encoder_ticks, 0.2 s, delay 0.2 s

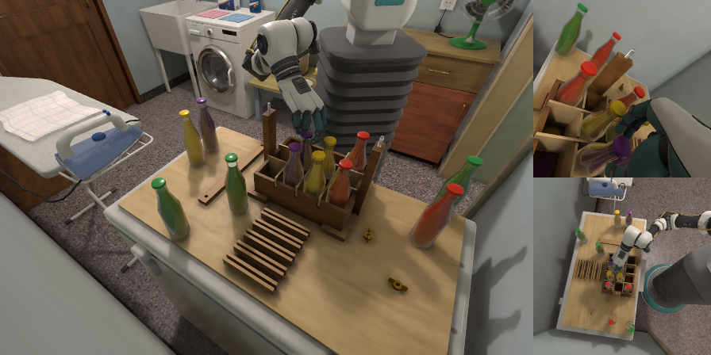R joints 7 39 126 52 -83 -8, 442 -282 1050, 8 0 -100, 83 56 7, 39, tips 15 20 124, 24 74 125, 6 75 125, -10 40 62, -22 39 56. Torso joints 448. Base. Camera 974 -381 1425, -71 0 -70, 2 100 -3
2133,2497,3478,2640,1108,1961,39,15,20,124,24,74,125,6,75,125,-10,40,62,-22,39,56,448,0,0,2048

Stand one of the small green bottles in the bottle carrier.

2138,2498,3481,2642,1102,1965,37,15,21,124,24,73,125,6,74,125,-10,40,66,-21,39,59,448,0,0,2048
